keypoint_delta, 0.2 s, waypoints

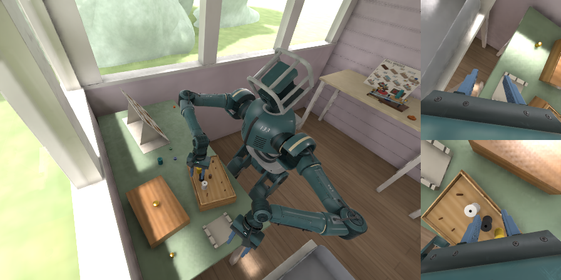R -6 822 570, -4 98 -21, -98 0 21, 45. L 161 791 228, -27 92 -28, -75 -1 67, 56. Base. Camera 949, 5 70 71, 100 -8 0

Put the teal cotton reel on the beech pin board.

R457508531500500500500500500 L500500500 B500500500
